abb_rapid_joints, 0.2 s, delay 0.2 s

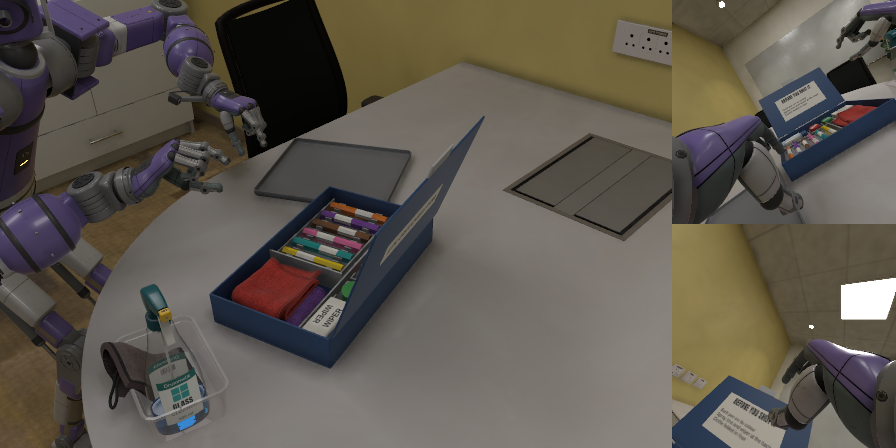R joints 69 54 -45 127 -35 -38 91, 597 -129 272, 89 30 -35, 34 7 94, 25, tips 15 19 124, 15 75 125, 7 43 75, -10 40 66. L joints 98 84 -81 139 13 -36 80, 493 197 146, 44 -25 -86, -84 22 -50, 42, tips 15 -8 124, 15 -86 126, 6 -44 75, -10 -40 66. Torso joints 320. Base. Camera 1138 -1020 847, -29 78 -56, 95 32 -4
T_ROB_R: MoveAbsJ [68.8,53.9,-44.7,126.5,-34.9,-38.3,90.7], vmax, fine, tool0;
T_ROB_R: g_MoveTo 24.9;
T_ROB_R: Set_thumb [15.1,18.9,124.3];
T_ROB_R: Set_index [15.3,74.6,125.4];
T_ROB_R: Set_middle [6.6,43.2,74.6];
T_ROB_R: Set_ring [-9.8,40.1,65.9];
T_ROB_L: MoveAbsJ [98.1,84.3,-81.4,138.8,12.6,-35.6,80.1], vmax, fine, tool0;
T_ROB_L: g_MoveTo 41.5;
T_ROB_L: Set_thumb [15.1,-8.0,124.4];
T_ROB_L: Set_index [14.9,-85.6,125.8];
T_ROB_L: Set_middle [6.1,-43.5,74.7];
T_ROB_L: Set_ring [-9.8,-40.1,66.2];
Set_torso [319.6];
Set_base [0.0,0.0,0.0];

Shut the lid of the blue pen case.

T_ROB_R: MoveAbsJ [77.9,48.7,-49.0,126.7,-19.3,-58.5,79.1], vmax, fine, tool0;
T_ROB_R: g_MoveTo 25.1;
T_ROB_R: Set_thumb [15.3,19.3,124.3];
T_ROB_R: Set_index [15.3,73.7,125.4];
T_ROB_R: Set_ring [-9.7,40.3,65.8];
T_ROB_L: MoveAbsJ [98.2,84.2,-81.4,138.8,12.8,-35.7,80.0], vmax, fine, tool0;
T_ROB_L: g_MoveTo 41.3;
T_ROB_L: Set_thumb [15.1,-8.7,124.4];
T_ROB_L: Set_index [15.0,-85.8,125.8];
T_ROB_L: Set_ring [-9.9,-40.6,65.8];
Set_base [-0.1,0.0,0.0];
